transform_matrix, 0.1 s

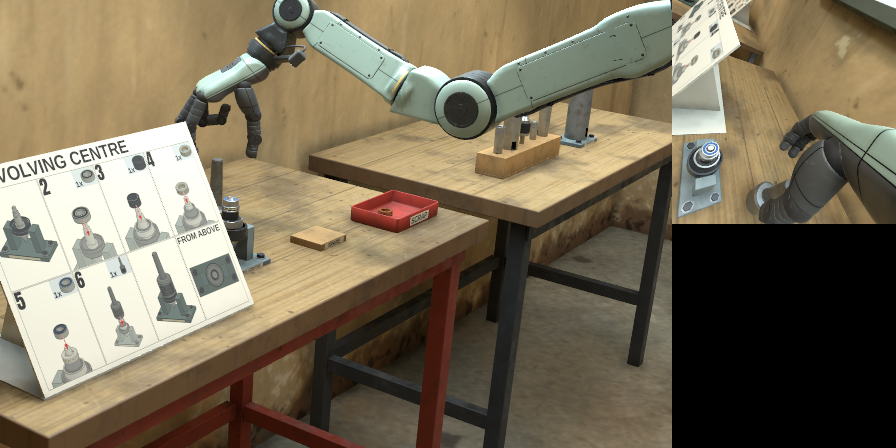R 843 -5 999, -1 1 -100, 86 50 0, 80, tips 20 4 149, 30 105 150, 8 103 150, -13 48 80. Camera 74 1704 1500, 29 -90 -32, -94 -33 7
matrix: -0.503 0.864 -0.008 0.843 0.864 0.503 0.005 -0.005 0.009 -0.005 -1.000 0.999; gripper: 0.080; thumb: 0.020 0.004 0.149; index: 0.030 0.105 0.150; middle: 0.008 0.103 0.150; ring: -0.013 0.048 0.080

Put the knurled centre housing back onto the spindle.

matrix: -0.473 0.881 0.001 0.857 0.881 0.473 -0.002 -0.027 -0.003 0.000 -1.000 1.004; gripper: 0.073; thumb: 0.020 0.008 0.149; index: 0.030 0.101 0.150; middle: 0.008 0.100 0.150
